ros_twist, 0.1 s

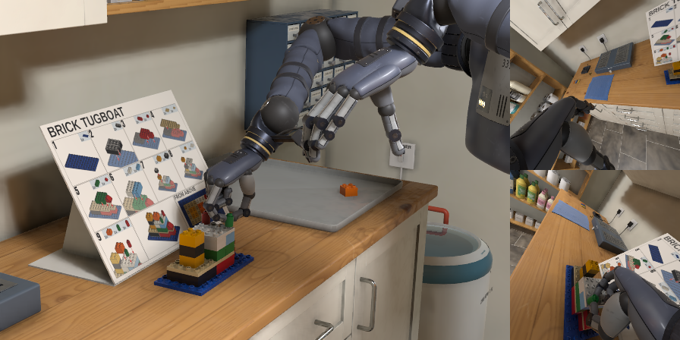R 551 -144 85, 8 7 -99, 93 35 10, 4, tips 17 33 107, 18 58 108, 6 45 62, -10 43 56, -22 42 51. L 461 283 328, 0 0 -100, -100 0 0, 96, tips 15 12 123, 21 -106 124, 4 -106 125, -13 -107 122, -28 -104 102. Camera 800 1292 589, -20 -94 -27, -98 20 2

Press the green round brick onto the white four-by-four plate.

right_twist: {linear: {x: 0.001, y: 0.003, z: -0.005}, angular: {x: 0.00, y: 0.00, z: 0.00}}
right_gripper: {position: 0.000}
right_thumb: {thumb_x: 0.000, thumb_y: 0.000, thumb_z: 0.000}
right_index: {index_x: 0.003, index_y: -0.008, index_z: -0.012}
right_middle: {middle_x: 0.000, middle_y: 0.000, middle_z: 0.000}
right_ring: {ring_x: 0.000, ring_y: 0.000, ring_z: 0.000}
right_little: {little_x: 0.000, little_y: 0.000, little_z: 0.000}
left_twist: {linear: {x: 0.000, y: 0.000, z: 0.000}, angular: {x: 0.00, y: 0.00, z: 0.00}}
left_gripper: {position: 0.096}
left_thumb: {thumb_x: 0.000, thumb_y: 0.000, thumb_z: 0.000}
left_index: {index_x: 0.000, index_y: 0.000, index_z: 0.000}
left_middle: {middle_x: 0.000, middle_y: 0.000, middle_z: 0.000}
left_ring: {ring_x: 0.000, ring_y: 0.000, ring_z: 0.000}
left_little: {little_x: 0.000, little_y: 0.000, little_z: 0.000}
